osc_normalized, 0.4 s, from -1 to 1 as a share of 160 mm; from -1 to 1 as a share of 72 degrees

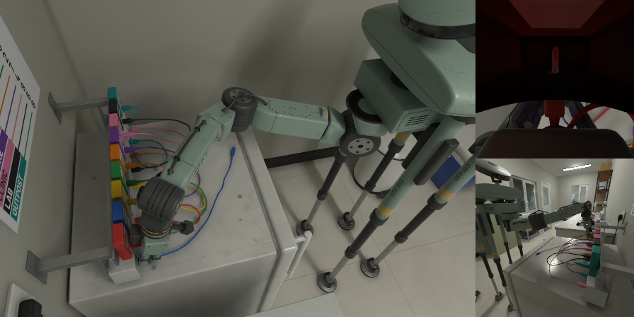R 855 185 47, 26 0 -97, 0 -100 0, 11. Base. Camera 761 526 821, -20 -59 -78, -96 26 5

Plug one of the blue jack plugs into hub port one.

[-0.004, 0.000, -0.006, 0.000, 0.000, 0.000, 0.63, 0.000, 0.000, 0.000]
